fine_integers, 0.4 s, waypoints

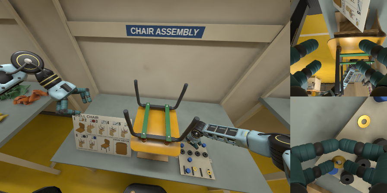R 450 -306 764, 8 -10 -99, -81 -59 0, 0, tips 19 -6 109, 19 7 109, -19 15 109, -19 -14 109. L 386 306 1167, -7 -45 -89, 99 -16 0, 54, tips 19 35 117, 19 -35 118, -19 -35 118, -19 35 118. Base. Camera 135 8 1504, 72 6 -70, 8 -100 0
45038,-30575,76382,27412,-13997,1800,0,1857,-611,10868,1857,700,10864,-1857,1463,10908,-1857,-1449,10901,38564,30612,116672,21220,18095,-5125,5365,1857,3481,11747,1857,-3504,11761,-1857,-3491,11753,-1857,3518,11790,0,0,0

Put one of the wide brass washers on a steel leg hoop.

46017,-29472,91745,26806,-15209,1520,0,1857,-487,10827,1857,586,10762,-1857,1173,10759,-1857,-1157,10750,38579,30612,116669,21226,18103,-5110,5277,1856,3431,11676,1857,-3540,11766,-1857,-3530,11758,-1857,3571,11740,8,-11,-2
